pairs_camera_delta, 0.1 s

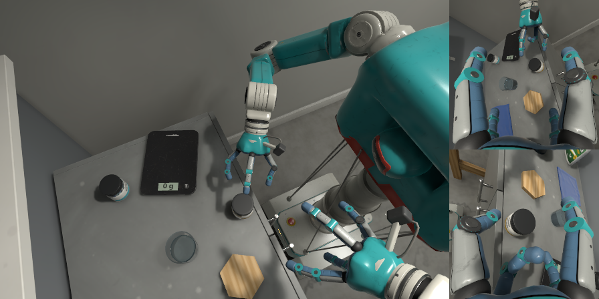R 64 77 688, -11 96 27, -98 -15 13, 88, tips 0 -51 123, 72 0 123, 0 51 123, 17 0 79. L 167 150 458, -53 -23 82, 73 -62 29, 126, tips 0 73 123, 73 0 123, 0 -73 123, -73 0 123. Camera 768, -4 -43 -90

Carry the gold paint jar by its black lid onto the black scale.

R: position x=+0 y=+3 z=+1 rotation rx=-0.1 ry=-0.2 rz=+0.1 grip=+1 thumb thumb_x=+0 thumb_y=-1 thumb_z=+0 middle middle_x=+0 middle_y=+0 middle_z=+0 ring ring_x=+0 ring_y=+0 ring_z=+1 | L: position x=+0 y=+0 z=+0 rotation rx=+0.0 ry=+0.0 rz=+0.1
